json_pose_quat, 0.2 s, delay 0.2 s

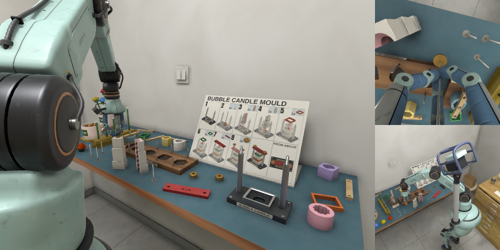R 476 347 918, 0 0 -100, 50 87 0, 0, tips 0 -5 144, 10 5 147, -7 4 146. Base. Camera -156 -291 1174, 87 41 -26, 42 -91 -2
{"arm": {"position": [0.476, 0.347, 0.918], "rotation": [0.000, -0.257, -0.966, -0.002], "gripper": 0.000, "thumb": [0.000, -0.005, 0.144], "index": [0.010, 0.005, 0.147], "middle": [-0.007, 0.004, 0.146]}, "base": [0.000, 0.000, 0.000]}

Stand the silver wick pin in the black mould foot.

{"arm": {"position": [0.477, 0.272, 0.974], "rotation": [0.003, -0.268, -0.963, -0.001], "thumb": [0.000, -0.007, 0.145], "index": [0.003, 0.002, 0.144], "middle": [-0.005, 0.003, 0.145]}}
